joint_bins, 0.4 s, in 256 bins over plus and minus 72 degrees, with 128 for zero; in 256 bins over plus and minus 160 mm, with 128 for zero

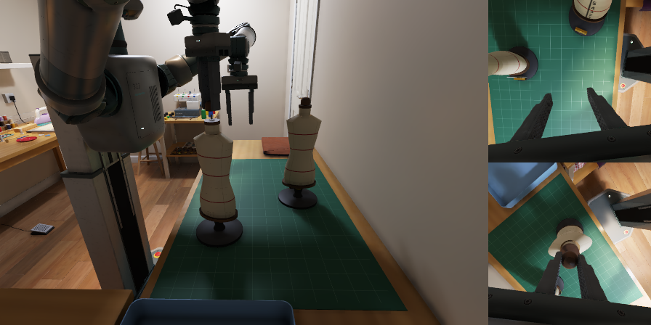R joints 123 39 -87 129 -55 92 -140, 390 -151 417, 0 0 -100, -78 63 0, 30. L joints 120 36 -104 132 -70 74 16, 428 118 308, 2 -7 -100, -97 -26 0, 68. Torso joints 698. Base. Camera 563 -780 528, -13 91 -40, 99 13 -2

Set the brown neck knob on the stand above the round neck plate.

127 128 128 129 127 127 129 0 128 128 128 128 128 128 128 136 128 128 128 128
